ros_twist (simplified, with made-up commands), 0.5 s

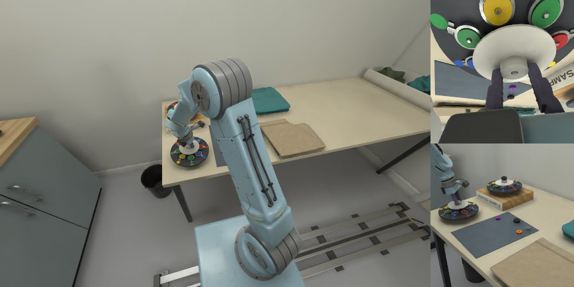R 523 170 80, 17 -20 -97, 77 64 0, 33. Camera 17 167 638, 65 -15 -74, -23 -97 0

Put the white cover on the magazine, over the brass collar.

twist: {linear: {x: 0.000, y: 0.000, z: -0.024}, angular: {x: 0.00, y: 0.00, z: 0.00}}
gripper: {position: 0.048}
